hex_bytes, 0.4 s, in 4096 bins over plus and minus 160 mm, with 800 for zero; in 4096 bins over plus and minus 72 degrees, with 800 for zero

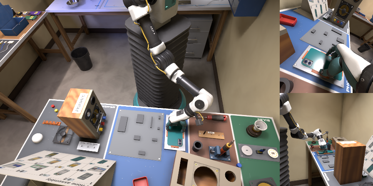R 117 833 346, -4 96 -27, -99 0 15, 39, tips 15 10 124, 15 84 126, 6 45 64, -10 42 57, -22 41 52. Base. Camera 867, -7 81 59, 100 9 0

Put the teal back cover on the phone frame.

8008008008008008008777FF7578047FE8AB8038007EA8728037EE84E7FF7ED842800800800
